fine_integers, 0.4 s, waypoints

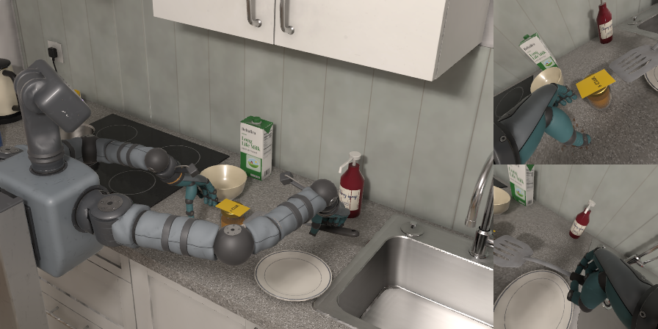R 490 -451 139, 1 20 -98, 100 5 2, 6, tips 17 32 107, 18 61 108, 6 45 63, -10 43 56, -22 42 51. L 440 -112 92, 0 -22 -98, -100 0 0, 79, tips 15 0 125, 21 -94 125, 4 -94 125, -12 -95 122, -28 -96 107. Camera -633 -1029 1042, 71 50 -50, 58 -81 1
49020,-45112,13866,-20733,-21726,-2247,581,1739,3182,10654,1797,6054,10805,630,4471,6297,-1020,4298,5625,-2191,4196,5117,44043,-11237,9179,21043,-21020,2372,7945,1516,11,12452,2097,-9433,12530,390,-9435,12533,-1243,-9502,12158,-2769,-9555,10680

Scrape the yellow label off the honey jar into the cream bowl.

49002,-43013,14157,-20884,-21625,-2273,0,1712,3772,10359,1902,5435,10496,632,4451,6301,-1032,4319,5613,-2126,4148,5108,44183,-12137,9148,21056,-21016,2385,7978,1530,43,12449,2093,-9451,12527,313,-9435,12533,-1248,-9467,12158,-2771,-9566,10679
